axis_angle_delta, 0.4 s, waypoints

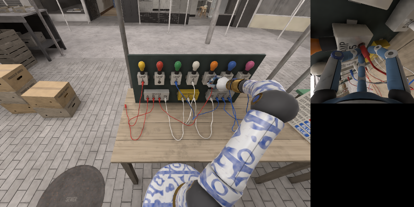R 708 -238 269, 80 34 -50, -58 19 -79, 13, tips 0 -12 144, 20 13 146, -9 3 145. Base. Head 0 46. Camera 21 151 773, 70 0 -72, 0 -100 0

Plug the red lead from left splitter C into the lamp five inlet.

position: -0.1 -0.1 -0.4; rotation: 0.09 -0.69 -0.72 7.4; gripper: 3.7; thumb: 0.0 -1.2 0.2; index: 0.7 0.3 0.1; middle: -1.2 0.9 0.1
base: 0.0 0.0 0.0
head: -0.1 0.0
